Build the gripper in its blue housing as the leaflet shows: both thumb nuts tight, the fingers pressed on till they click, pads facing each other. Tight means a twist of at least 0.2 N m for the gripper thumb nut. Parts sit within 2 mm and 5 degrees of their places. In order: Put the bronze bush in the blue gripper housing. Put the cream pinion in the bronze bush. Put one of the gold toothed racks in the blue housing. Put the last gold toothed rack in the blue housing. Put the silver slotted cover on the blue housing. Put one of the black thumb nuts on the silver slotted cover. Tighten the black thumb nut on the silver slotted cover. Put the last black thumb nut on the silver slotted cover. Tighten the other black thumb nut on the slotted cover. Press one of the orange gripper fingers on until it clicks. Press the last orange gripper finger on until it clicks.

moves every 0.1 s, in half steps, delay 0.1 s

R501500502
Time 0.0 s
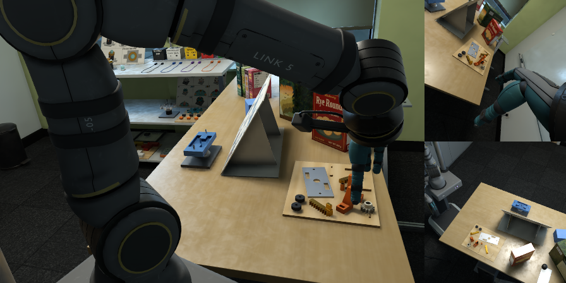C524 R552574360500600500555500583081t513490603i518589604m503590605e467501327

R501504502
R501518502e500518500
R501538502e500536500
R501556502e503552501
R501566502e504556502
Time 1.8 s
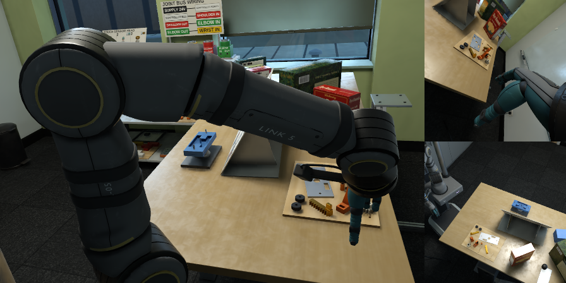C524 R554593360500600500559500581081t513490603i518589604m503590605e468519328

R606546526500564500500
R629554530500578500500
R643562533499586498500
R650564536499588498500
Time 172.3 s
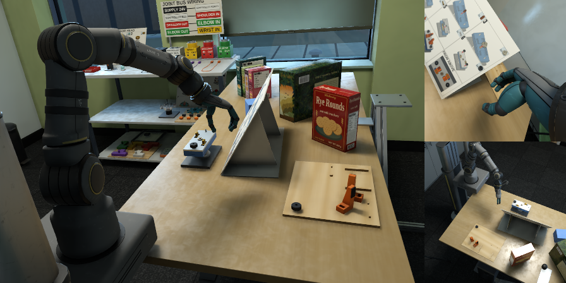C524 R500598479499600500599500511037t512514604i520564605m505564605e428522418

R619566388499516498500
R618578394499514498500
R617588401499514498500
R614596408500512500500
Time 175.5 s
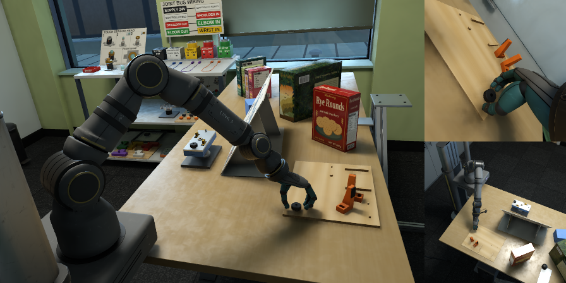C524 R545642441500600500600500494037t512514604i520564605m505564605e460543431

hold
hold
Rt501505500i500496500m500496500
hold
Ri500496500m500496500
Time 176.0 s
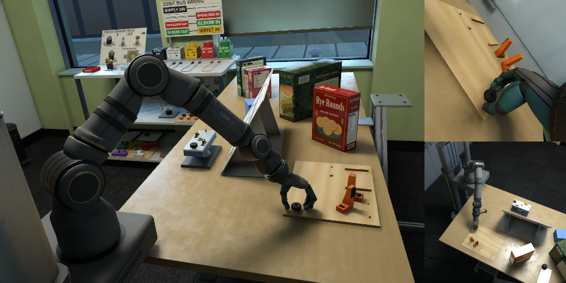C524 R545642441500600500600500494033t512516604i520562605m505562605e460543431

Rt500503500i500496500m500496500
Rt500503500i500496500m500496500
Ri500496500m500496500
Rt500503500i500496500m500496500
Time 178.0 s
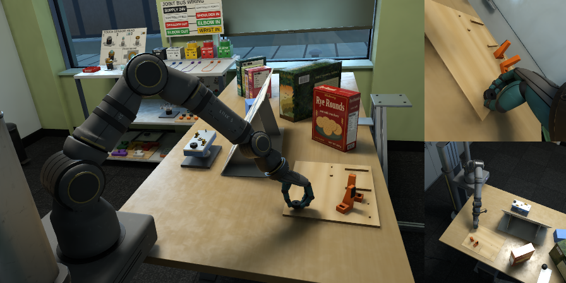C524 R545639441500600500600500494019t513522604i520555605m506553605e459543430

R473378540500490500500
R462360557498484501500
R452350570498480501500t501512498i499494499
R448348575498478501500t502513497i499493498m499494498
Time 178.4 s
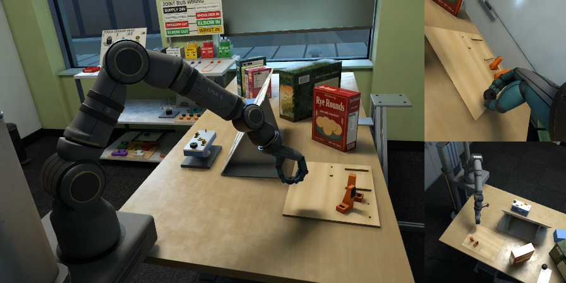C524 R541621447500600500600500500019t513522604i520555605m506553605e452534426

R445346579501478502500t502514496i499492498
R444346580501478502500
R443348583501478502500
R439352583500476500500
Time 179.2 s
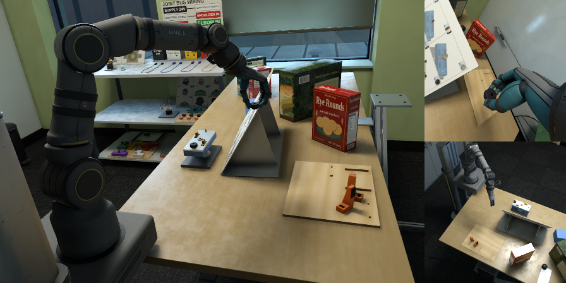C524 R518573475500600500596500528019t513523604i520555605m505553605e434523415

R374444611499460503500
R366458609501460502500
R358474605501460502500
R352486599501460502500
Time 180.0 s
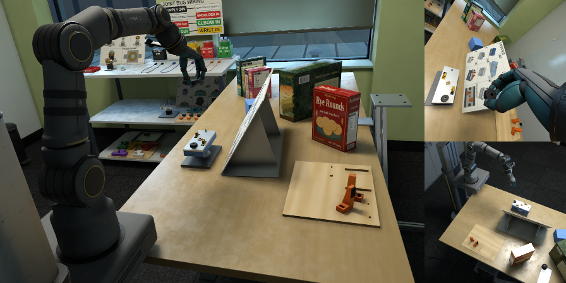C524 R476566505500600499576500565019t513523604i520555605m505553605e427522415

R333518561501458502500t500513496
R331518553501458502500
R328518546501458502500
R328522538501458502500
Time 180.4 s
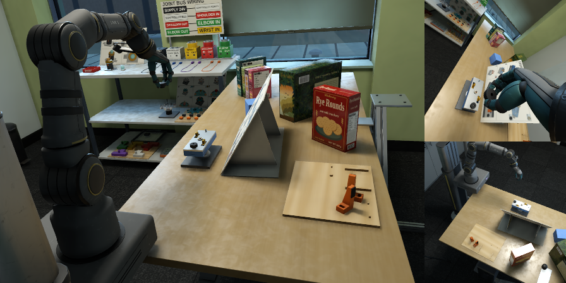C524 R450569515500600500560500580019t513523604i520555605m505553605e424522415

R328526529501458502500
R328532522500458500500
R326540512498458501500
R329546505498460501500
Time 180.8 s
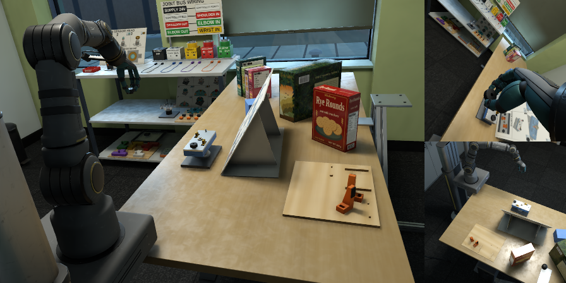C524 R422573520500600500540500592019t512522604i520554605m505553605e421522417

R337550500501462502500
R351552496501464502500
R379556495501470502500
R408556496499476503500
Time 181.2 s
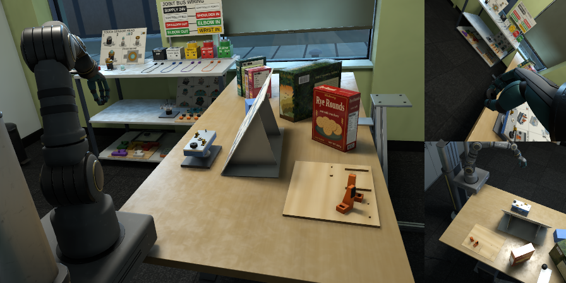C524 R396581521500600500520500598019t512522604i520554605m505553605e417523420

R447550498
R473540498
R492524498
Ri498491497
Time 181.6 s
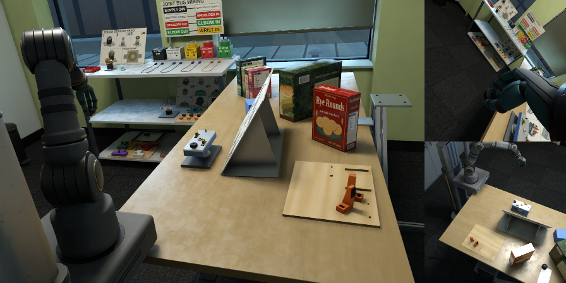C524 R387589520500600499512501599019t512522604i520554605m505553605e415524423

hold
R503500501
R503500501
hold
hold
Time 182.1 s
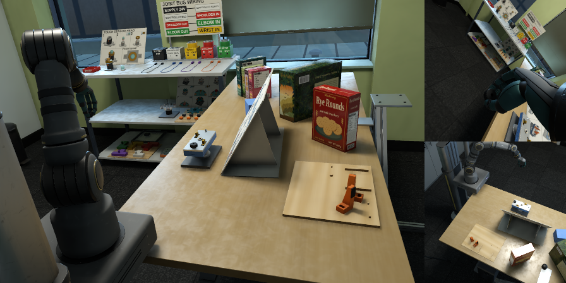C524 R387590520499600499512501599019t512522604i519554605m505553605e415524423

hold
R504500500
hold
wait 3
B500501498
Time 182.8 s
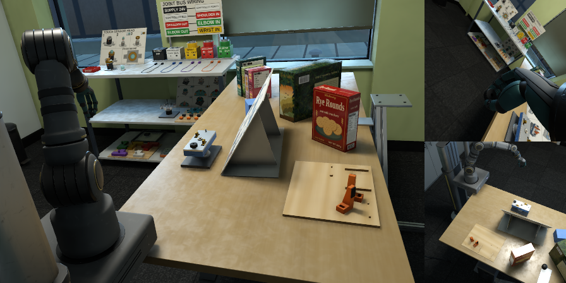C524 R387590520499600499512501599019t512522604i519554605m505553605e415524423

B500505494
B500510487
B501516480
B501521472
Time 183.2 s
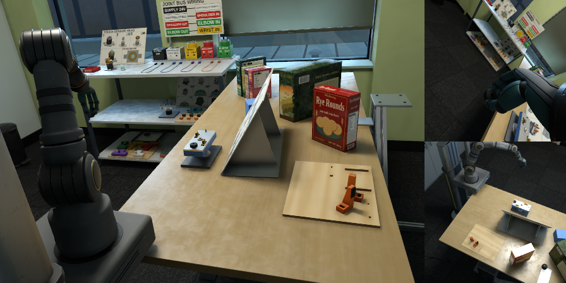C524 R388590521499600500514501599019t512522604i519554605m505553605e414524423

B502526465
Rt502514497m501495499 B502531458
B503536452
B503541446
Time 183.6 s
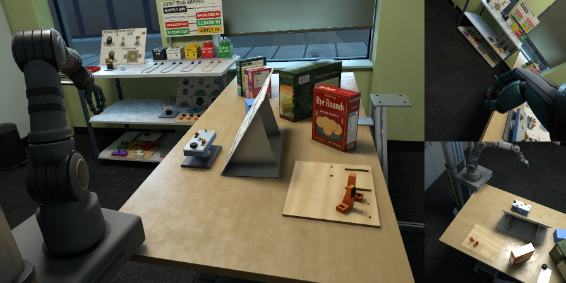C524 R392590528499600500525501597019t512522604i519554605m506553605e408524427

B503545440
B504549435
Rt502510497i499494498m499497498 B505553430
B505557425
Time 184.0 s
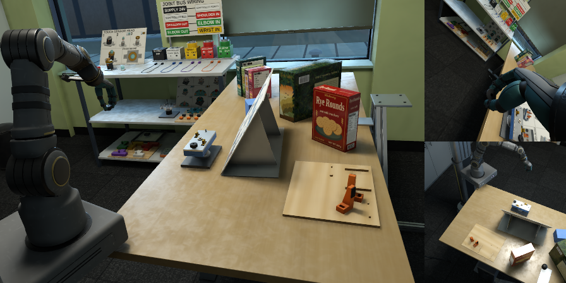C524 R400590537499600500541501591019t512522605i519554605m506553606e399524435

Rt502510498 B506559421
B506561418
B507563416
B507566413
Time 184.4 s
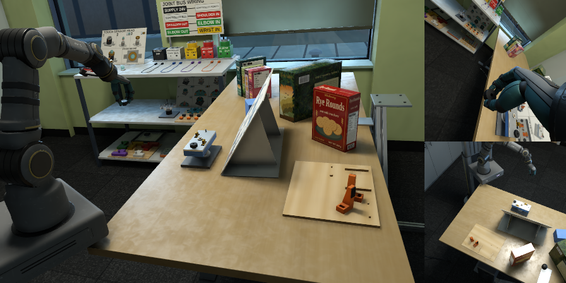C524 R413590547499600500560501580019t513522605i519554605m505553605e388524447

B507567411
B507567410
B507567410
B507568410
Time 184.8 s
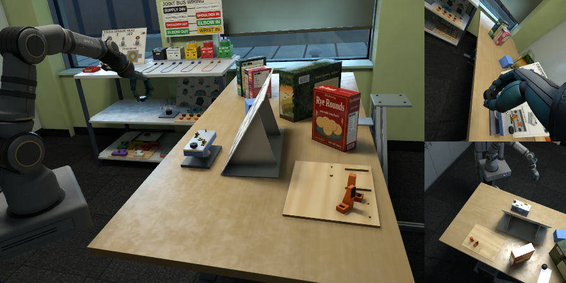C524 R428590554499600500578501562019t513522605i519554605m505553605e380524464

B507567411
B507566412
B507564414
B507562417
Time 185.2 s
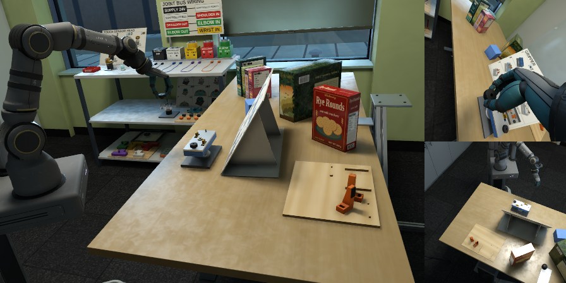C524 R446590557499600500592501540019t513522605i519554605m505553605e376524482

B506560420
B505558424
B505554428
B505550433
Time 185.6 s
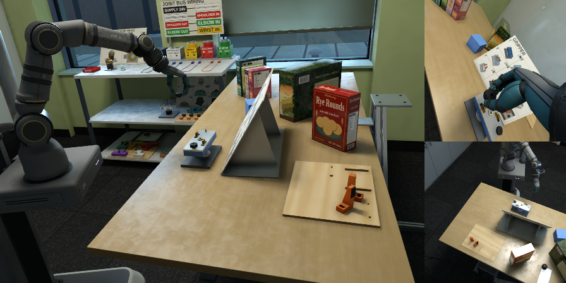C524 R462590557499600501598501519019t513522605i519554605m505553605e377524499

B504547438
B503543444
B503538449
B503533456
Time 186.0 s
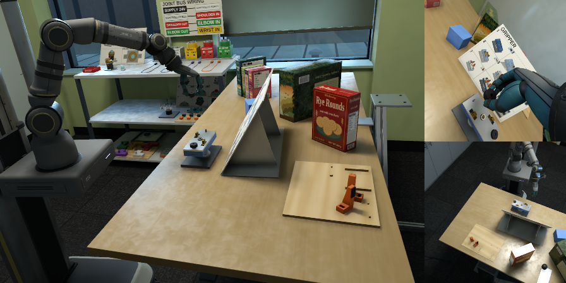C524 R475590553499600501600501500019t513522605i519554605m505553605e381524514

B502528462
B501523469
B501518476
B500512484
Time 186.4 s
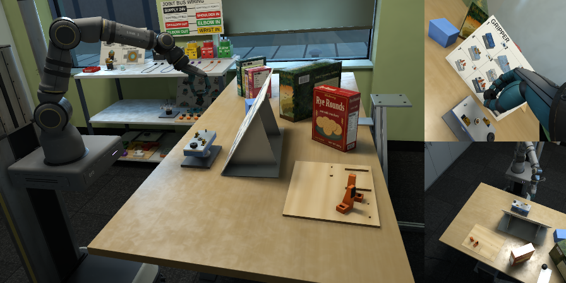C524 R480590551499600501600501491019t513522605i519554605m505553605e384524519

Rt500511497 B500506492
hold
hold
hold
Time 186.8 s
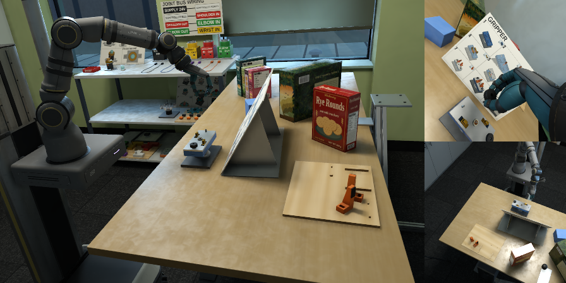C524 R482590550499600501599501489019t512522604i519554605m505553605e385524521

hold
R499510498
R499526498
R499554498
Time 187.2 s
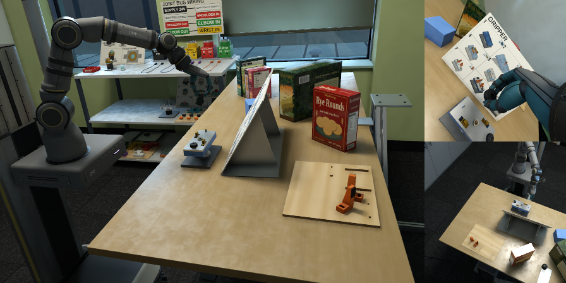C524 R482590550499600501599501489019t512522604i519554605m505553605e385524521

R500580500
R499604498
R499616498499500498500
R497610499
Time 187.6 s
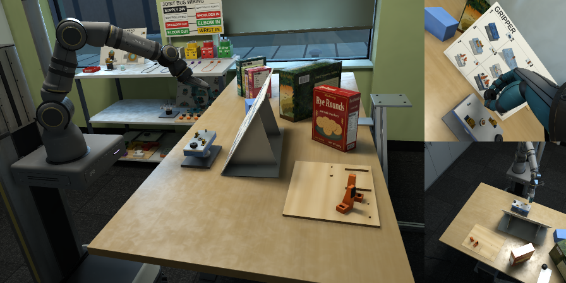C524 R482603550499600501599501489019t512522604i519554605m505553605e388525522

R497596499
R497570499t502510498
R499546498
R499524498
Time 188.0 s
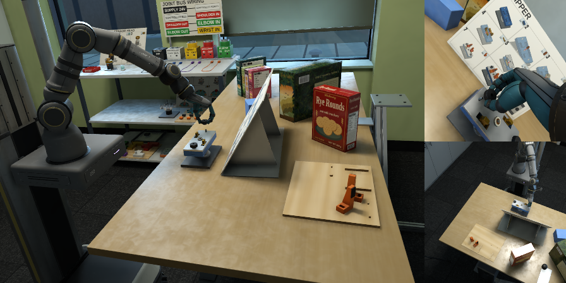C524 R481619550500600500599500489019t512522604i519554605m505553605e393529526

hold
hold
R502500499
hold
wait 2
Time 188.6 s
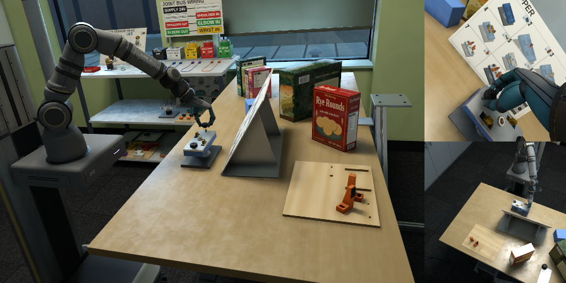C524 R481620550500600500599500489019t512522605i519554605m505553605e394529527

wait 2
R499500498502500499500
R501504497503500498500
R501506497505500497500
R501506497
R499508498
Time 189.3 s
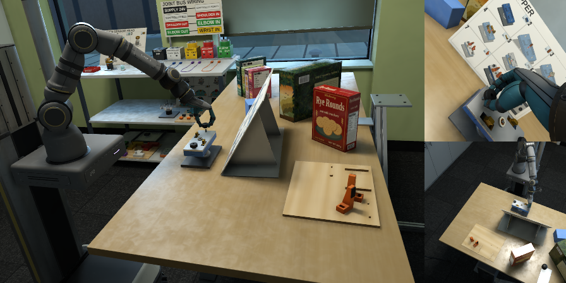C524 R482621550501600501599499489019t512522605i519554605m505553605e394529527

R499510498
R499512498
R501512497
R502510499
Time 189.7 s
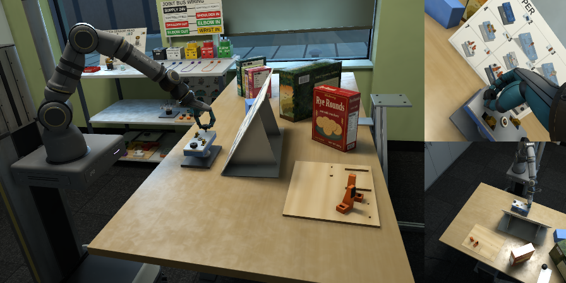C524 R482622550501600502599499489019t512522605i519554605m505553605e394530527

R502510499t503511498m500497500
R500508500
R499506498
hold
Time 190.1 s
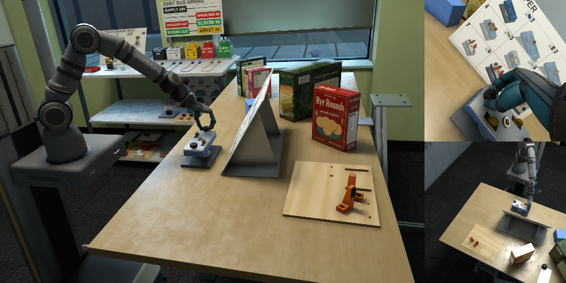C524 R482624550502600502599499489019t513522605i519555605m506553606e395530528

Rt502512496m500496498
Rt502513496i499492498m500495498
R499500498t502514496i499491498m500494498
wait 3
R500500500
hold
R500498500498506501500
R500498500497514502500t502515496
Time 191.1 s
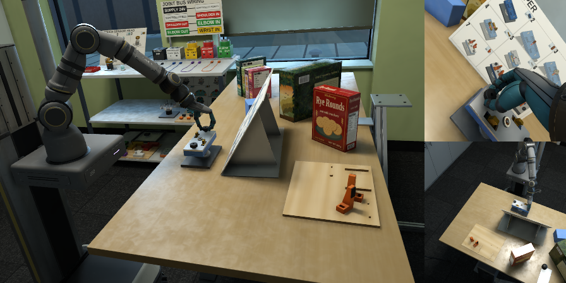C524 R482624550502600502599499489019t513523604i519555605m506553606e395530528

R498498501495544503500
R498498501498586504500
R498498501498626501500
R498500501498648501500
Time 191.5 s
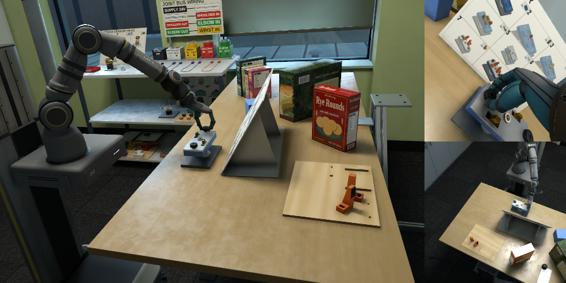C524 R481624550500600500596500471019t512523604i519555605m506554606e396532532

R498500501497658499500
R502500499499660498500
R500500500500634500500
R500500500500588500500
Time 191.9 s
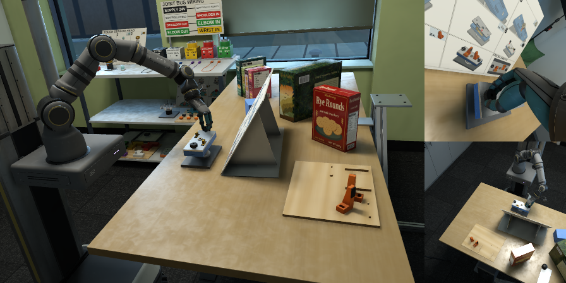C524 R482624550500600500544500410019t511522604i519554605m506553606e403543543

Rt505516495m499493497
hold
hold
hold
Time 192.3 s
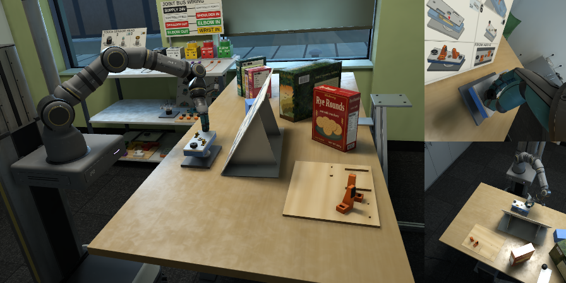C524 R481624550500600500507500400019t511523604i519554605m505553606e409552546

R501500497500496500500t503512497i499493498m500495498
R499498498500486500500t501504499i500498499m500498499
R500496500500448500500t500499500i500501500m500501500
R500494500500406500500t500499500i500501500m500501500
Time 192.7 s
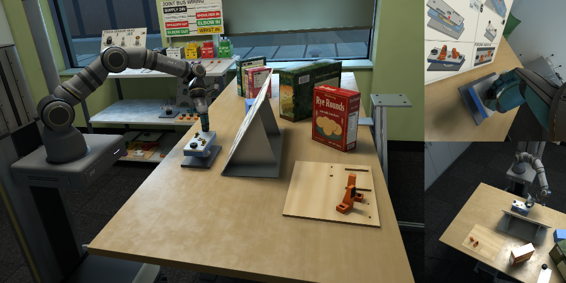C524 R481624550500600500509500400019t512522604i519555605m505554606e409552546

R499492498500372500500t500498500i500502500m500502500
R499494498500356500500t500498500i500502500m500502500
R499494498500352500500t500496500i500505500m500506500
R499496498501352502500
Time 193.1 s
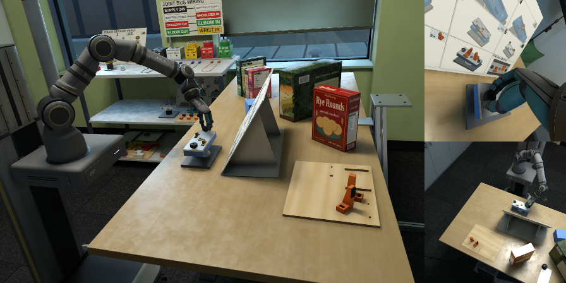C524 R482623550500600500562500421024t512519604i520557605m505556606e400539541

R499494498501360502500t500498500
R501494497503370501500t501500500
R502492496502382499500
R506492494502392499500m500500499
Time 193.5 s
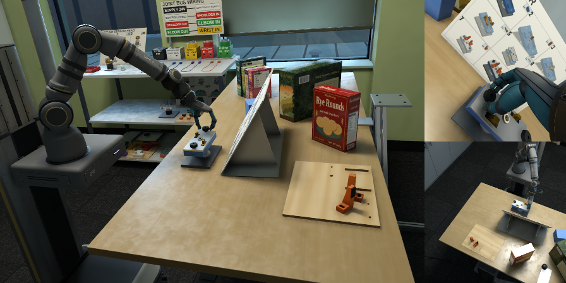C524 R481623551498600499599502487032t512517604i519561605m505561606e395531529

R506492494502394499500e543534334
R506494494503392498500e551566313
R506492494506384499500
R505490492506372499500
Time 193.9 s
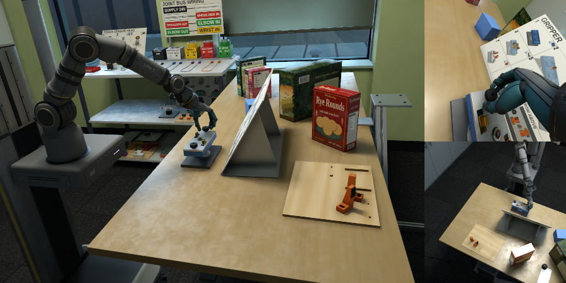C524 R481624550498600497589503546031t513517604i519561605m505561605e401534507

R503492493506362499500
R500494493507354500500
R501500494506352501500
R502504496505350504500
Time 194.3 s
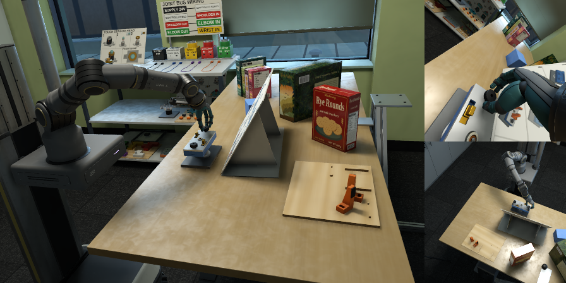C524 R481623551500600497537502593031t513517604i519561605m505561605e411556485

R501508497505370504500
R496506498503412505500
R495504496502456503500
hold
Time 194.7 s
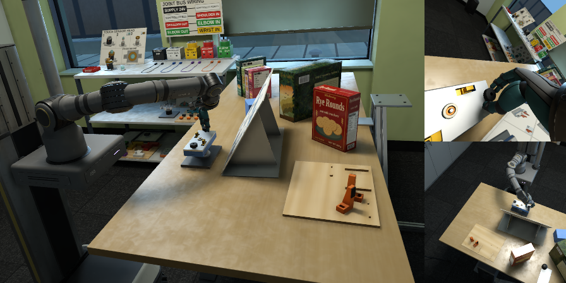C524 R482624550501600500463500593031t513517604i519561605m505561605e423573497

hold
R499500498
Rt500502500i501497500m500498500
R500500500500504500500t500505500i501495500m500496500
